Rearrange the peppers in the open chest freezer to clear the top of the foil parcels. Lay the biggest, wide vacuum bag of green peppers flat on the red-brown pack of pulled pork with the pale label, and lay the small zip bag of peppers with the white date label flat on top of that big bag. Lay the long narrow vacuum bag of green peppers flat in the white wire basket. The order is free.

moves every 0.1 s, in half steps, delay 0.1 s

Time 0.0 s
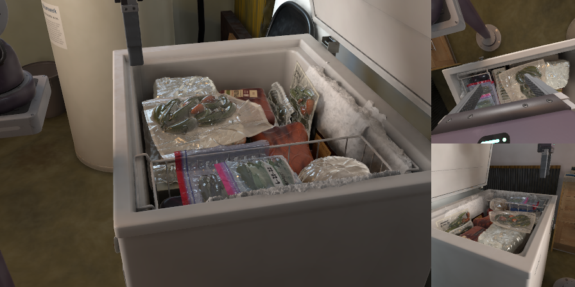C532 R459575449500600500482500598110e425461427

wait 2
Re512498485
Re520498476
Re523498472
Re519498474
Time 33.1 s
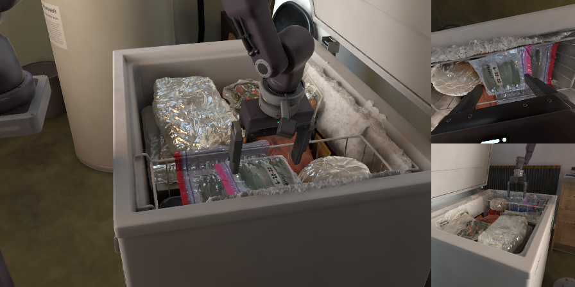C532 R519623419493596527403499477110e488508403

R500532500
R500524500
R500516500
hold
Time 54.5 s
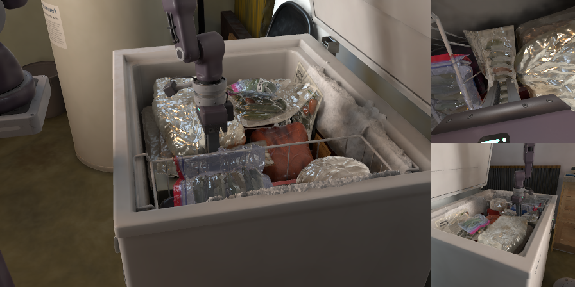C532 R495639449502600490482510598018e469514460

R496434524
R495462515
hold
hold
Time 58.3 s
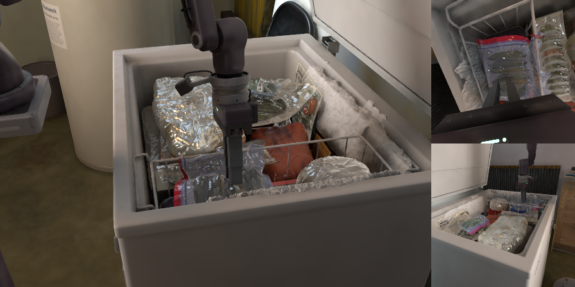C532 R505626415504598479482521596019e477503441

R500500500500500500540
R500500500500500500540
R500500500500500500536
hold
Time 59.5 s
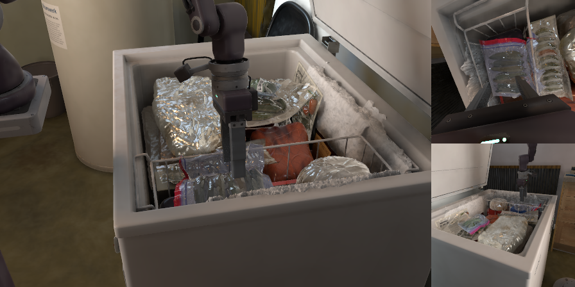C532 R504616417504598480482521596065e468497448

R487428571
R482446589
R482462600
R480470606
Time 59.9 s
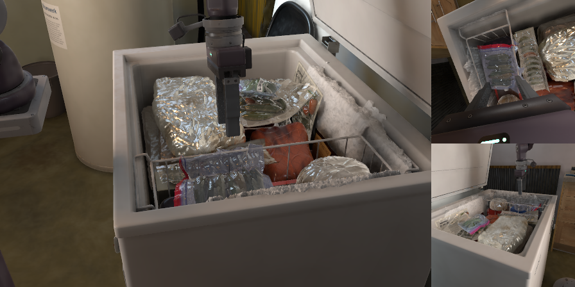C532 R501603432504598480482521596065e453494460

R482476600e445508543
R483480588
R485484568
R490488548
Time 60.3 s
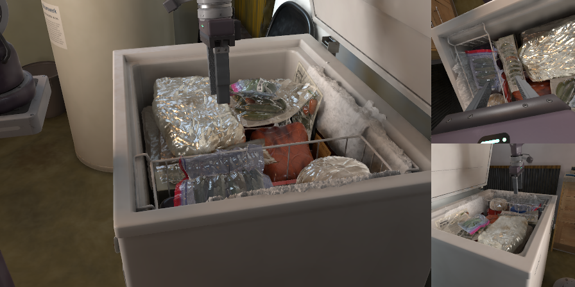C532 R498598451504598479482521596065e444496468

R495494526
hold
R499500503
hold
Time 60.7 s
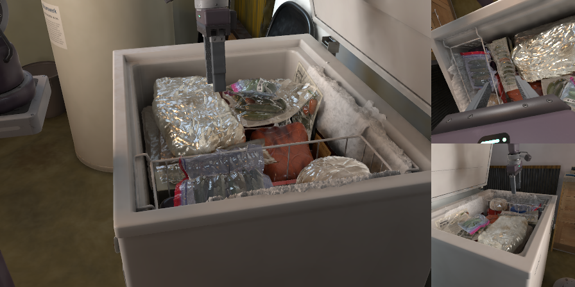C532 R497597455504598479482521596065e442496469

hold
R502514496504500500494
R505530492510500501500
R508554486517498504500
R510568482522498505500
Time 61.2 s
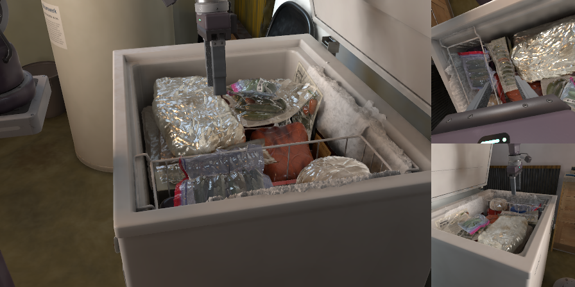C532 R498601455503599484482517597059e447496467

R507580481524498504500
R506586482521498504500e584520449
R503590486513500502500
R502590492507500500500
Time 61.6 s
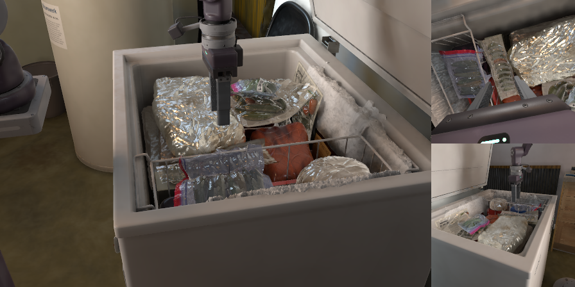C532 R499617451500600498480502598059e462501458

R501590497
R500586500
R498578501
R502568499
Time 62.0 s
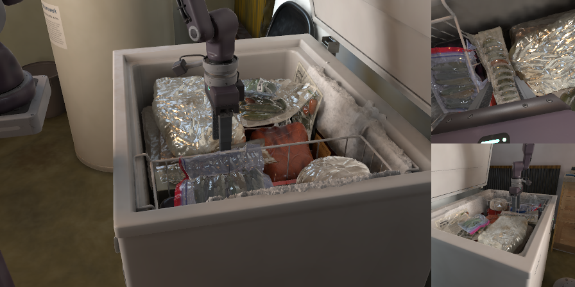C532 R499634451500600499480501598057e470513457

R503548498
R502536499
R502532499
R502530499
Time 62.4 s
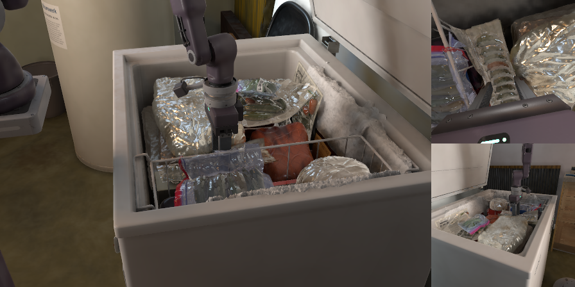C532 R499643450500600499480501598057e473519458

R502524499
hold
hold
hold
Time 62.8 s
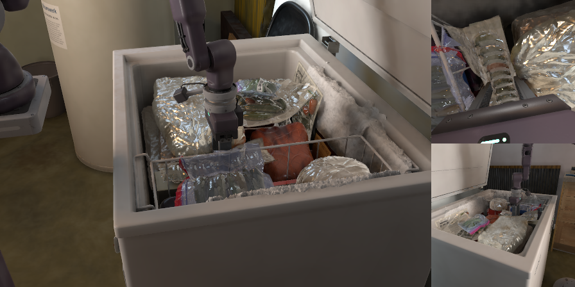C532 R499645450500600499480501598057e473520458

hold
hold
hold
hold
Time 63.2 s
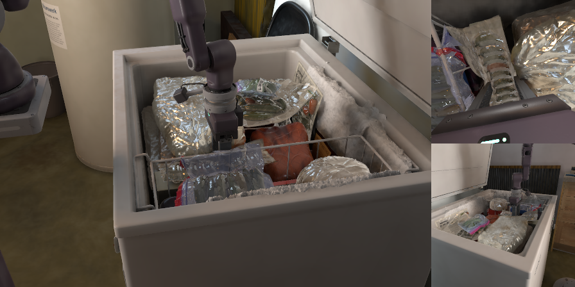C532 R499645450500600498480502598057e473521458

hold
hold
hold
R501508502506500501490
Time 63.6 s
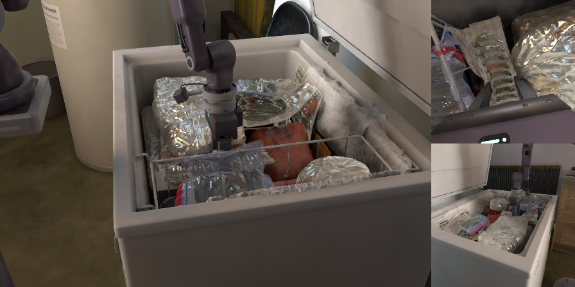C532 R499645450500600498480502598057e473520458

R501506502508500502490
R504506502508500502490
R503508501
hold
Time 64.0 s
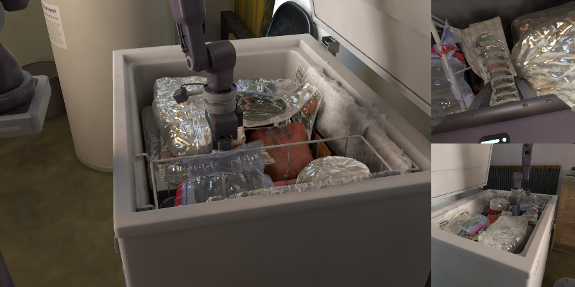C532 R499645450500600501480499598054e474520457

R502508499503500501490
R503508501502500499490
R503508501502500499490
hold
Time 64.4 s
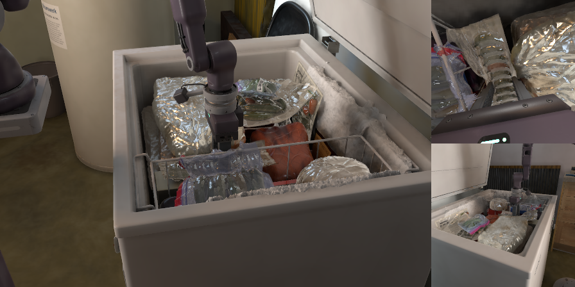C532 R499645450500600501480499598048e474520457

hold
R501508502503500501490
R501508502501500502490
R501508502501500502490
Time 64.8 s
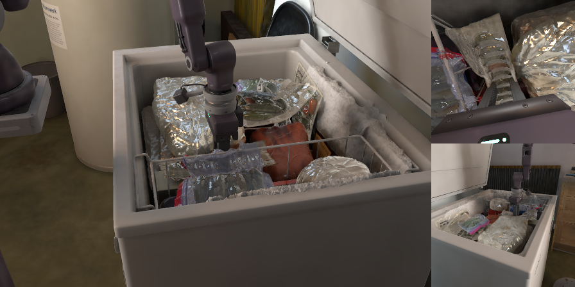C532 R499645450500600502480498598031e474520457

R501510502501500502490
R499508503503500501490
hold
R499498503
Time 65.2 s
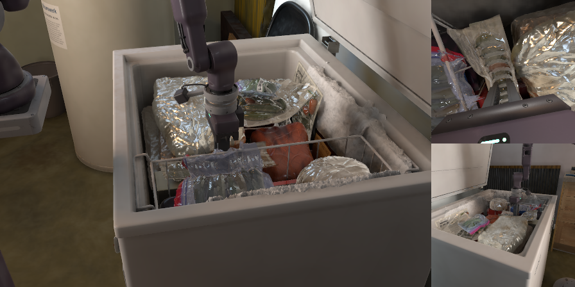C532 R499645450500600502480498598018e474520456

R499484503
R500468504
R500452507
R498428515
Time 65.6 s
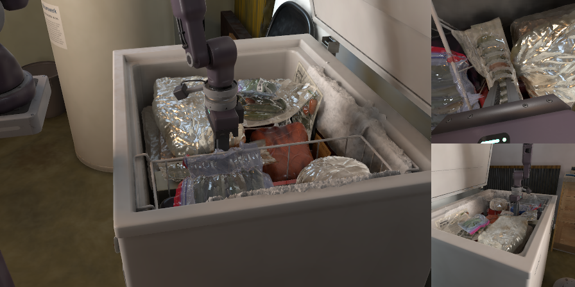C532 R499640451500600502480498598017e473515455

R496408524
R492396533
R492396537498500501500
R496392521
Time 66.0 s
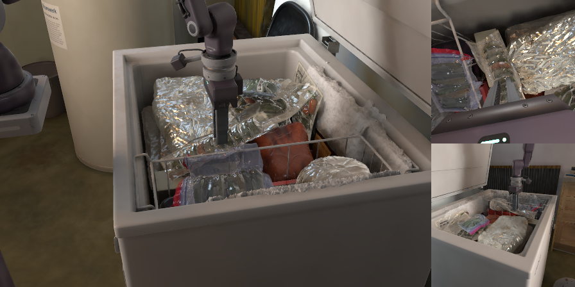C532 R499625455500600503480497598017e466504456

R502392496
R511410456496500500500
R518438423491500501500
R523470397488502500500
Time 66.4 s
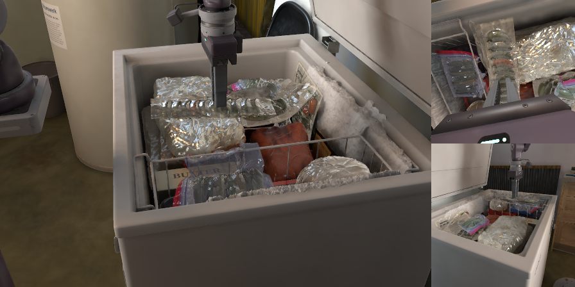C532 R499603453501600500480500598017e455490455

R524494387486502499500
R524506382485502498500
R525512384485500498500
R521530393486500497500e547518462
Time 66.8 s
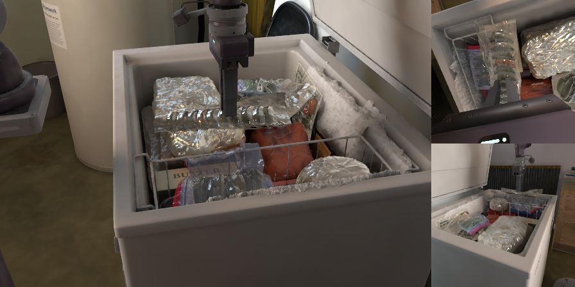C532 R504602431501600492481508598017e462490449

R519552409487500498500e556530461
R513572441492502498500
R507584470
R501574490
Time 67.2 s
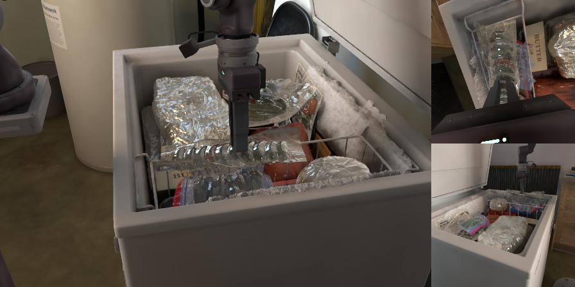C532 R507613415502599485482515597016e473497442

R499558498
R500540500
R501530502
R500518500
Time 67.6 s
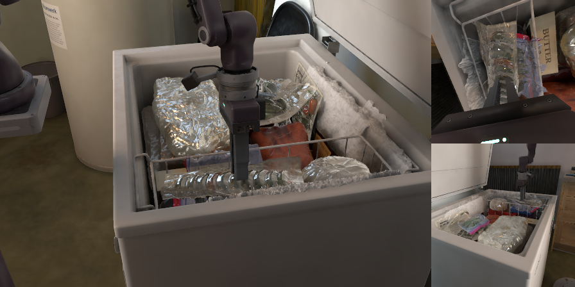C532 R507624414503599485482515597016e478503439

hold
hold
hold
hold
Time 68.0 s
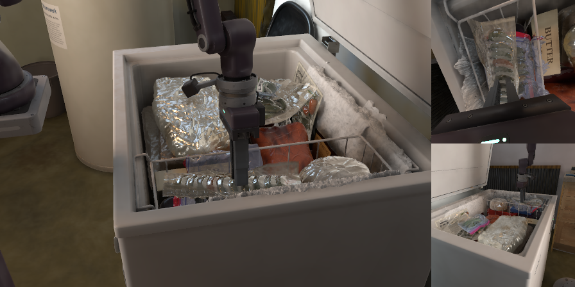C532 R507625414503599485482515597016e479504438

hold
hold
hold
R501500502500500500540
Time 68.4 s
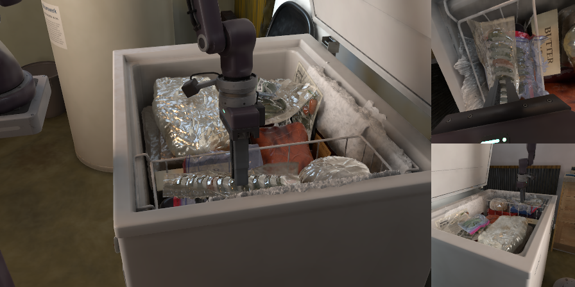C532 R507625414503599485482515597016e479504438

R500500500500500500540
R500500500500500500540
R498500501500500500540
R498500501500500500533
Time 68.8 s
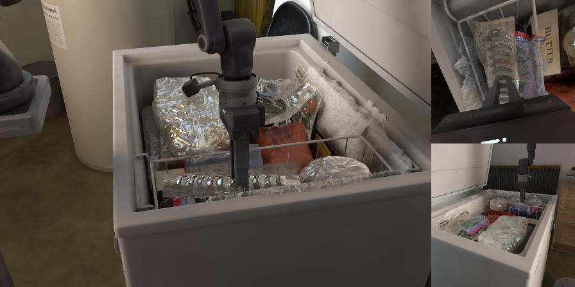C532 R507625414503599485482515597031e479504438

hold
R501502502
hold
R501500502
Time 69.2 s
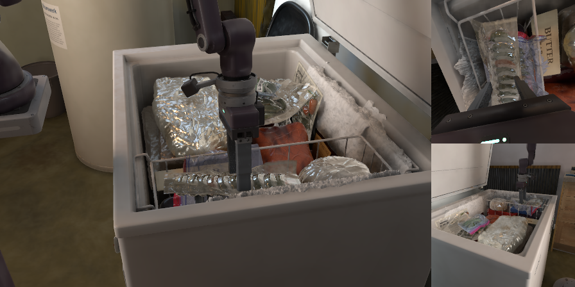C532 R507625414503599485482515597064e478504438

R501488502
R500474504
R499452510
R497434514
